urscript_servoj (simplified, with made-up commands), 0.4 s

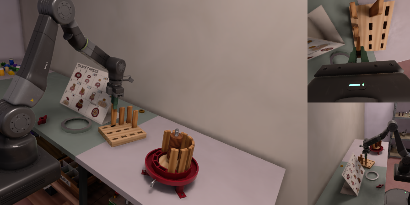R joints -4 35 87 0 57 22, 549 -27 152, 0 1 -100, -30 -95 -1, 11. Torso joints 452. Base. Camera -235 -815 643, 76 52 -38, 60 -79 11
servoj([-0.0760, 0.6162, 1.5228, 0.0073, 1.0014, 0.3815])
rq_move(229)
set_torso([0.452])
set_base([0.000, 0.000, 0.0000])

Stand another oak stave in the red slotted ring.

servoj([0.0584, 0.5269, 1.5245, 0.0078, 1.0885, 0.4426])
rq_move(255)
